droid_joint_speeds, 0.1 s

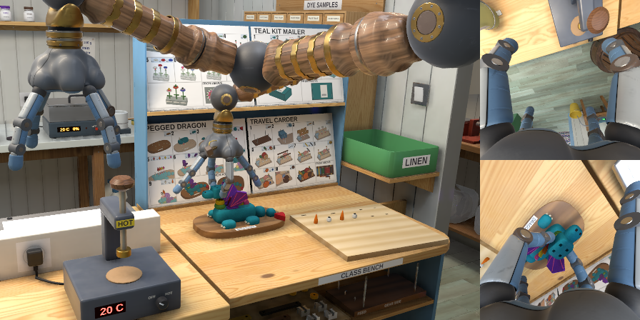R joints 33 82 -109 76 87 -68 75, 782 -191 992, 1 4 -100, 87 -50 -1, 37, tips 0 -27 179, 138 0 164, 0 29 178, -137 0 165. L joints -24 76 70 98 -77 -111 20, 676 449 1257, 0 0 -100, 0 -100 0, 195, tips 0 110 179, 110 0 179, 0 -110 179, -110 0 179. Torso joints 523. Base. Camera -66 1056 1490, 51 -82 -26, -84 -54 4

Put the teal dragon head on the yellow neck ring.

[0.00, 0.00, 0.00, 0.00, 0.00, 0.00, 0.00, 0.89, 0.000, 0.000, 0.000, 0.000, 0.000, 0.000, 0.000, 0.000, 0.000, 0.000, 0.000, 0.000, 0.00, 0.00, 0.00, 0.00, 0.00, 0.00, 0.00, 0.00, 0.000, 0.000, 0.000, 0.000, 0.000, 0.000, 0.000, 0.000, 0.000, 0.000, 0.000, 0.000, 0.000, 0.000, 0.000, 0.00]
